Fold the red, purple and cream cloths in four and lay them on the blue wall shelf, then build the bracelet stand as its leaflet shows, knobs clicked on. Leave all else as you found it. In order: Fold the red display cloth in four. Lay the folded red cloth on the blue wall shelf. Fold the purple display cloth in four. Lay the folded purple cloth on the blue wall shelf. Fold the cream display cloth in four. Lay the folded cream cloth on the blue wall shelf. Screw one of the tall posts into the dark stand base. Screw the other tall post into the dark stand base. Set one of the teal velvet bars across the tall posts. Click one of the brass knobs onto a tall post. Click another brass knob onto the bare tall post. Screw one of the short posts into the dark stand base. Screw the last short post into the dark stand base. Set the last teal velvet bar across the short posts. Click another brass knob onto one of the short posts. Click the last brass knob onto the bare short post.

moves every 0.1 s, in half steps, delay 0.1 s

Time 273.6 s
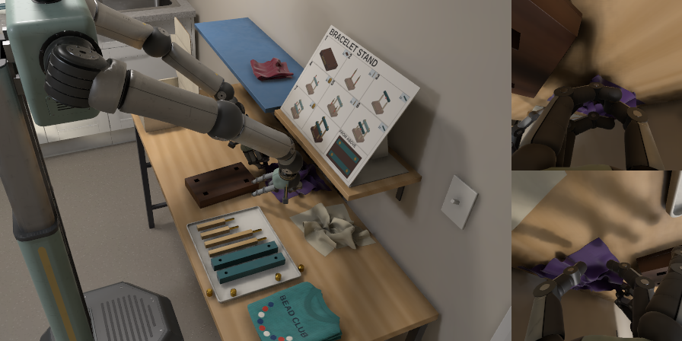C538 R530767568498588548400498499029t500475645i523602629m500522647r477603629e482653498 L514767607549585481539499592001t500509644i523518615m500490646r477518615e418659629

R499514504
R500512506
R502510504500502500500
R500504503
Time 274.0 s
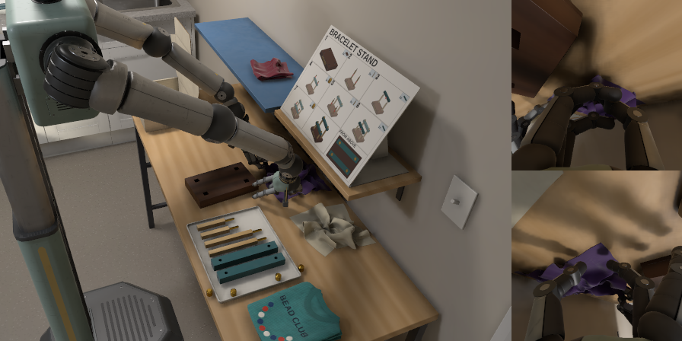C538 R530771568498588548400498500029t500475645i523602629m500522647r477603629e476658503 L514767607549585481539499592001t500509644i523518615m500490646r477518615e418659629

R497498503
R497496500 L497496497
hold
hold
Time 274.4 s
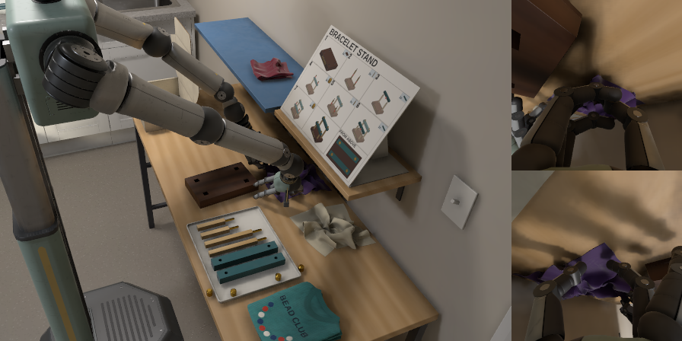C538 R531773570499588548400498500029t500475645i523602629m500522647r477603629e469664509 L514767607549585480539499592001t500509644i523518615m500490646r477518615e418659629

R494494495
hold
hold
hold
R494496495
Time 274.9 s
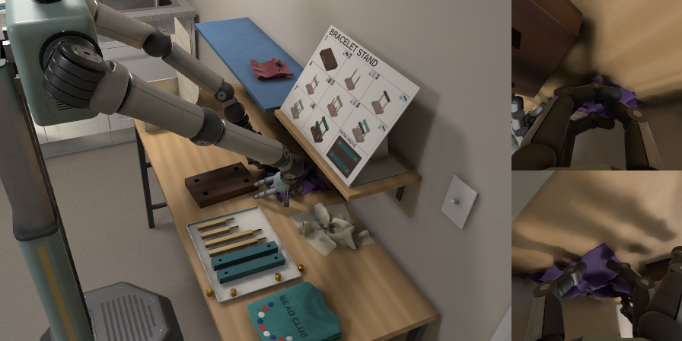C538 R531773570499588548400498500029t500475645i523602629m500522647r477603629e469665509 L514767607549585480539499592001t500509644i523518615m500490646r477518615e418659629

Re493512493
R491496495
R490496496e501502496
hold
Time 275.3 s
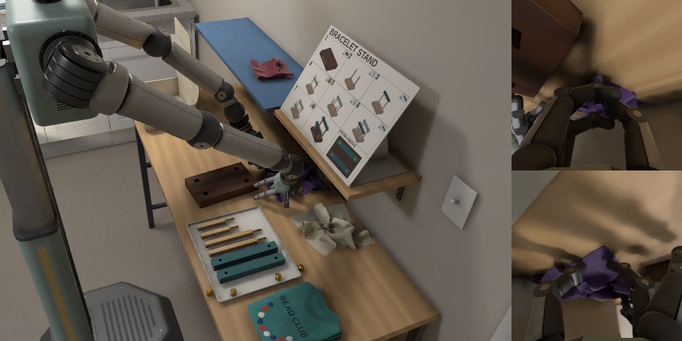C538 R531773569498588548400498500029t500475645i523602629m500522647r477603629e467667509 L514767607549585480539499592001t500509644i523518615m500490646r477518615e418659629

hold
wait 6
R494494495
hold
R491494495e513488493
